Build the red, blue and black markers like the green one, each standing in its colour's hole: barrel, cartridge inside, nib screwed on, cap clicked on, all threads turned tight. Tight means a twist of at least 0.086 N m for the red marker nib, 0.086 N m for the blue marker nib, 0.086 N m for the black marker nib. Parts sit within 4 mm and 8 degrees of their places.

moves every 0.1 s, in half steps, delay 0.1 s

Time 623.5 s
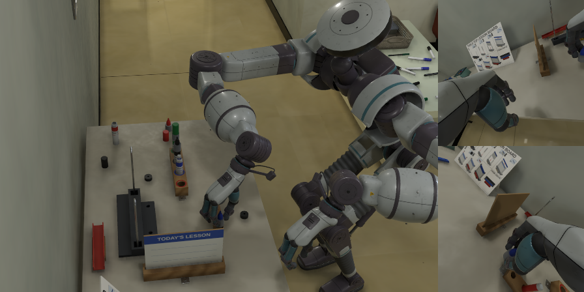C538 R512820579499600500416499445016t522539653i534576654m509576654e498764708 L569811526500600500580500559031t521467653i534416655m509416654e705761535

R450468594501472498500i499493498m500493497
R450468594501474498500
R450468594501474498500
R450468594503474499500
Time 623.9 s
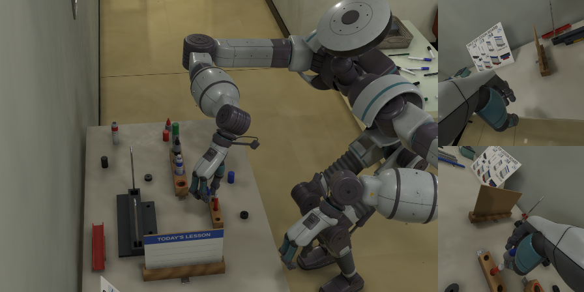C538 R502813599500600500429499429016t522539653i534576654m509576654e494762735 L569811526500600500580500559031t521467653i534416655m509416654e705761535

R450468594502474501500
R453468593500474500500
R453468593501472498500
R451470592501472498500
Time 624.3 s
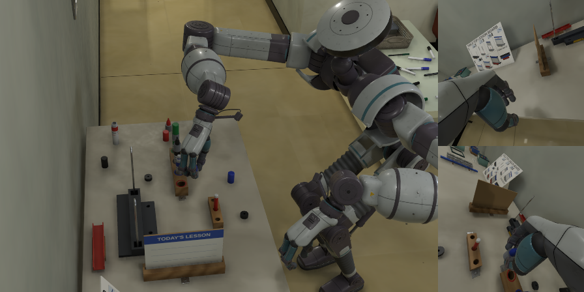C538 R490806622499600500448500415016t522539653i534576654m509576654e495762759 L569811526500600500580500559031t521467653i534416655m509416654e705761535

R450470589501474498500
R457480577501478498500
R469492556501484498500
R482502531
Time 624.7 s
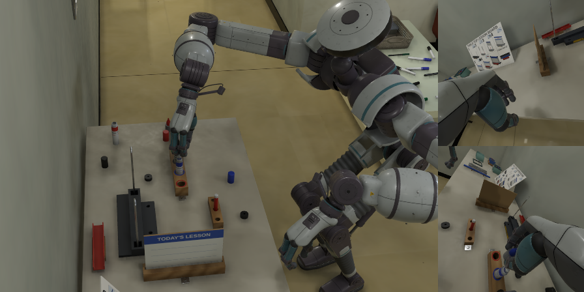C538 R482801637500600500461500408016t522539653i534576654m509576654e499763776 L569811526500600500580500559031t521467653i534416655m509416654e705761535

R493502510
hold
hold
hold
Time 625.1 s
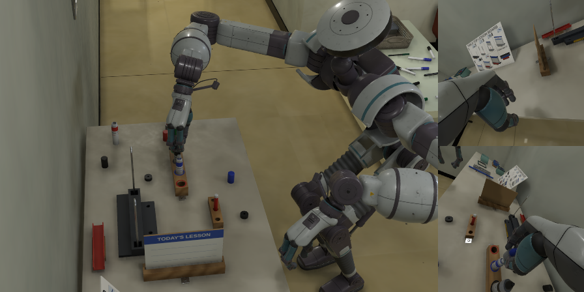C538 R481802640500600500463500407016t522539653i534576654m509576654e499764777 L569811526500600500580499559031t521467653i534416655m509416654e705761535

L493490510499504502500
R500500500500498500500 L486484522497508503500
L480486531492516508500
R500500500500500500500 L476492535489526510500
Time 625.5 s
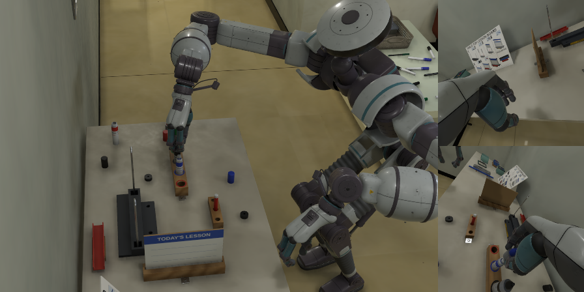C538 R481802640500600500464500407016t522539653i534576654m509576654e499764777 L566809530497600497584504554031t521467653i534416655m509416654e705762535

L473496543488530512500
R500500500 L469500550488532512500
L466502553487532514500
L464504552487532514500
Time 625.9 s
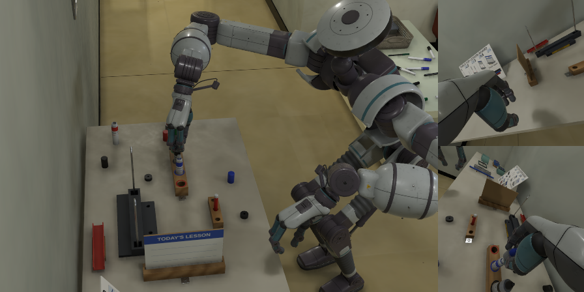C538 R481801640500600500464500407016t522539653i534576654m509576654e499764777 L559808540487599489593516532031t521467653i534416655m509416654e704762534

Rt500514496 L464502552488532512500
L466502553488532512500
L466502553489534515500
L466502553489534515500
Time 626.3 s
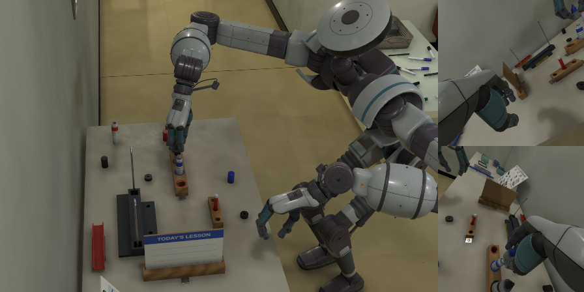C538 R481802640500600500464500407016t522539653i534576654m509576654e499764777 L552808550476596485596525510031t521467653i534416655m509416654e701764533

L464502552487532514500
L464502552487532514500
L464502552488532512500
L465502550488532512500
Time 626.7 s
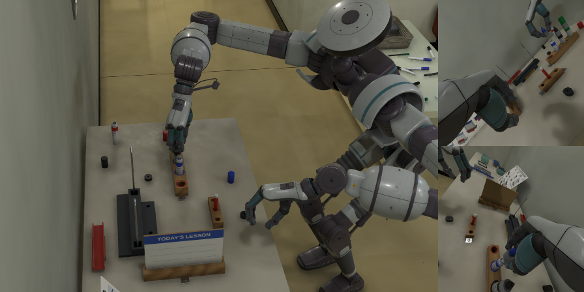C538 R481802640500600500464500407016t522539653i534576654m509576654e499764777 L543809561463591484592535483031t521467653i534416655m509416654e696769531

L465502550488532512500
L465502550487532514500
L464502552487534514500
L465502550488534512500
